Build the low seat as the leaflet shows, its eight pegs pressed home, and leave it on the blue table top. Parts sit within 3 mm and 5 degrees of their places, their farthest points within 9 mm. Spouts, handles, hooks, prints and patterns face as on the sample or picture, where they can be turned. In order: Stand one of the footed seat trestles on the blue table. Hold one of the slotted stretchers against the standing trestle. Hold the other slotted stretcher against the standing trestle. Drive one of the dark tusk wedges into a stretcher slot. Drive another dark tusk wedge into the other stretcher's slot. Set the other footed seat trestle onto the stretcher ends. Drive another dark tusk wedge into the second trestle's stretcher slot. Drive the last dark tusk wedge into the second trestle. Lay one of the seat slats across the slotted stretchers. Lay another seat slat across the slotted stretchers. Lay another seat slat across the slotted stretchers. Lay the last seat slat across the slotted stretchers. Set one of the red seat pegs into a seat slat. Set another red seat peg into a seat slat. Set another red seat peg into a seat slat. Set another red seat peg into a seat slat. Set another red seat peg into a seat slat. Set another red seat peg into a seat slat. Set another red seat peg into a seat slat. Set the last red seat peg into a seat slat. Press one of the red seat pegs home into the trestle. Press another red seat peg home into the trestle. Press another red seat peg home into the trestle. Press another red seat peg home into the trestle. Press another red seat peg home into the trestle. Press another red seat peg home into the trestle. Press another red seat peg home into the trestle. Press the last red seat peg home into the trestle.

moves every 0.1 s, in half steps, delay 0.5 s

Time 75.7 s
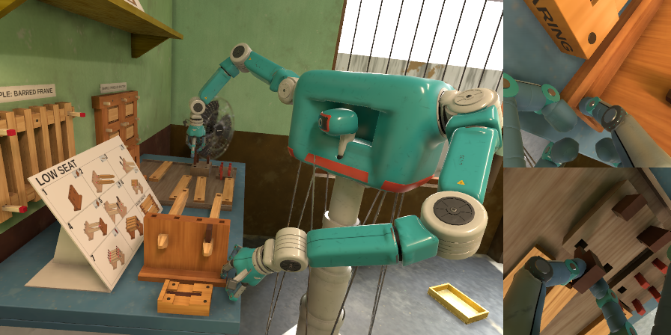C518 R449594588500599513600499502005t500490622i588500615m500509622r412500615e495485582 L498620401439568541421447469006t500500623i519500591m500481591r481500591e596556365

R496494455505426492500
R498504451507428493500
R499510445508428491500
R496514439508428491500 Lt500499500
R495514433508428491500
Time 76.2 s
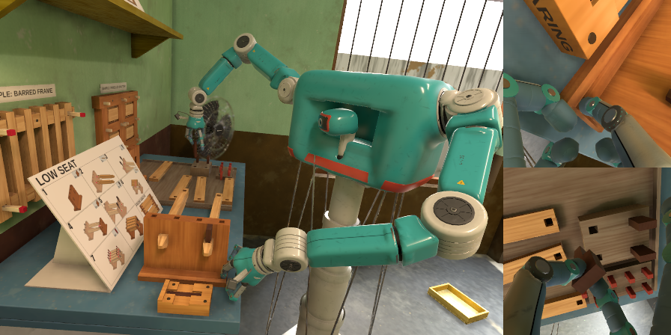C518 R448584579497599516579492561005t500490622i579500620m500509622r421500620e498477580 L498620401439568541421447469006t500500623i519500591m500481591r481500591e596556365

R496512431508430491500
R495512429509428489500
R495510426509428489500
R496510424511428490500
R496510424512430489500e467568484
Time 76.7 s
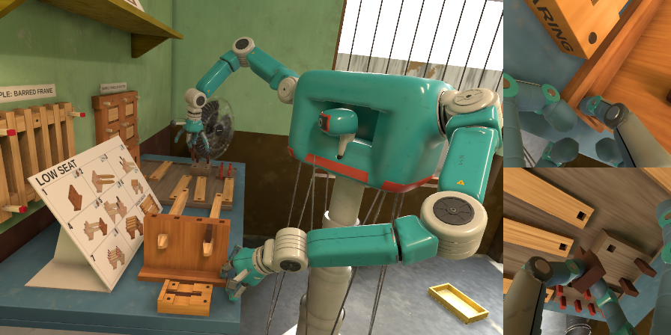C518 R447585565493598519520483596005t500490622i576500621m500509622r424500621e495482581 L498621401439568541421447469006t500501623i519500591m500481591r481500591e596556365

R495510429512430489500e467564477
R496508439512430489500
R499510452513430487500 Lt500499500
R500508460513428487500
R499506464514428485500
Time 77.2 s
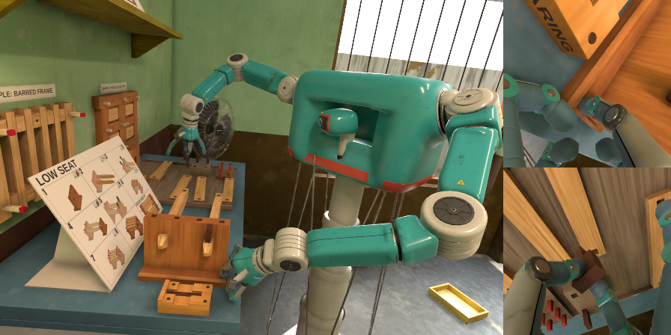C518 R445589545489597521453476585005t500490622i576500621m500509622r424500621e489498582 L498621401439568541421447469006t500500623i519500591m500481591r481500591e596556365

R499506468516430486500
R498508470516428486500
R498508473516430486500
R500508474517430485500
R500510474517434485500
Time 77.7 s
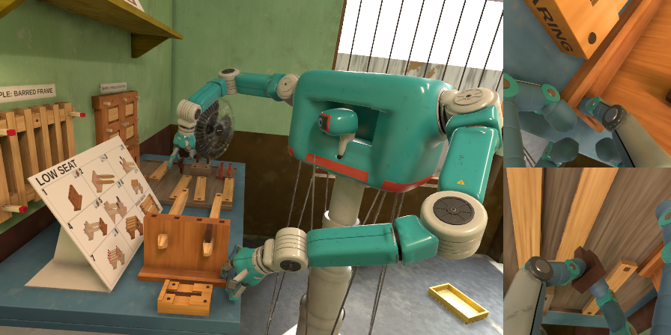C518 R444592529485596524409477534005t500490622i575500621m500509622r424500621e482512576 L498620401439568541421447469006t500500623i519500591m500481591r481500591e596556365

R502512471513446487500
R501516468510462492500
R501524465505482496500 Lt500500499
R501522468
R502512482
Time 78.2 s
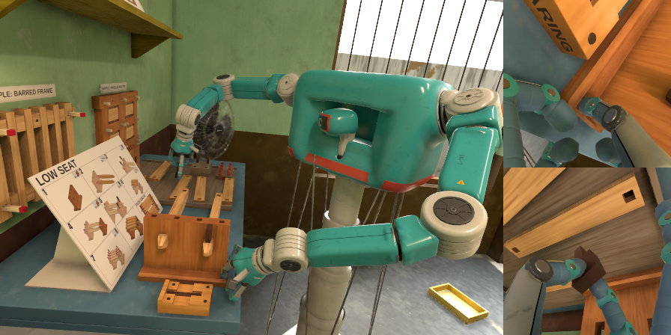C518 R443594521481594527406491467005t500490622i575500621m500509622r424500621e478518570 L498620401439568541421447469006t500500623i519500591m500481591r481500591e596556365

hold
hold
R505494492 Lt500499500
R510492485
R512492481498498499500
